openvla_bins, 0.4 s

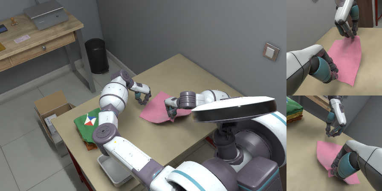R 165 118 1587, 4 71 71, -45 -62 64, 0, tips 20 46 153, 25 65 155, 5 62 154. L 1 42 1679, 7 71 71, -96 24 -15, 0, tips 20 -46 154, 29 -63 155, 6 -68 155. Base. Camera 1307, -5 -71 -70

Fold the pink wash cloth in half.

128 128 128 128 128 128 0 128 128 128 128 128 128 128 128 128 133 144 131 129 129 127 98 128 140 127 128 116 127 128 118 128 128 128 128
